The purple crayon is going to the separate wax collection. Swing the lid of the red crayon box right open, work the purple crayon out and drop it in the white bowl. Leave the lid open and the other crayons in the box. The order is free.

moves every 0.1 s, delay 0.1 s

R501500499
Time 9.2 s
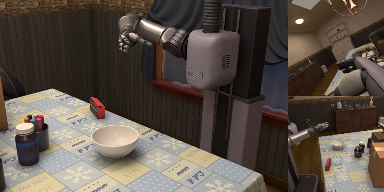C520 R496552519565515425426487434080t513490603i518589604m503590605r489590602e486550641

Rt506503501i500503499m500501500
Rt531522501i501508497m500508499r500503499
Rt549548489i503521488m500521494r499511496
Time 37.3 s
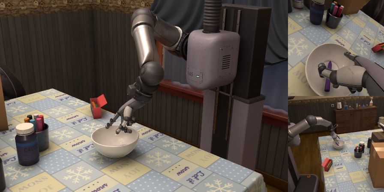C520 R488609476502591458428530562027t552537593i523621581m504534593r492531549e500535549

R500448517
R501459516
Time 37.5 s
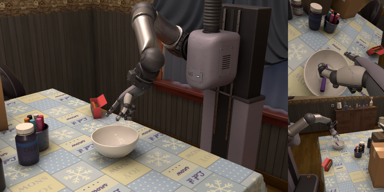C520 R488599478501591458428530562027t552537593i523621581m504534593r492531549e500530552

R500475511
hold
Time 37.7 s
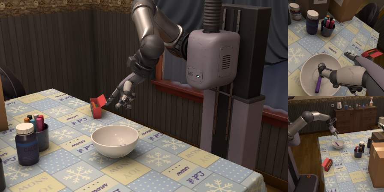C520 R488592480502591458428530562027t552537593i523621581m504534593r492531549e500526556

hold
hold
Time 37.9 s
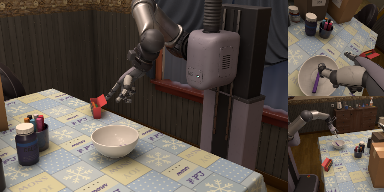C520 R488589482502591458428530562027t552537593i523621581m504534593r492531549e500524558

R501499500
hold
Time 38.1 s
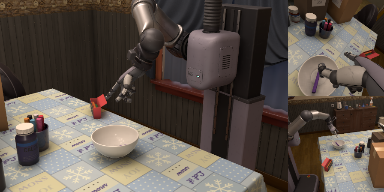C520 R488589482502591458428530562027t552537593i523621581m504534593r492531549e500524558

hold
hold
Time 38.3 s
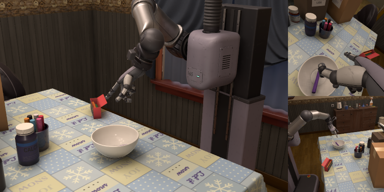C520 R488589482502591458428530562027t552537593i523621581m504534593r492531549e500524558

hold
hold
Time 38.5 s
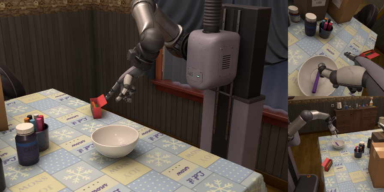C520 R488589482502591458428530562027t552537593i523621581m504534593r492531549e500524558

hold
hold
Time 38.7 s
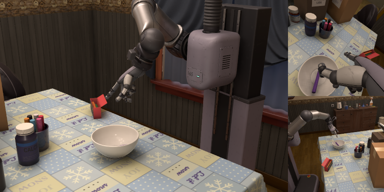C520 R488589482502591458428530562027t552537593i523621581m504534593r492531549e500524558

done
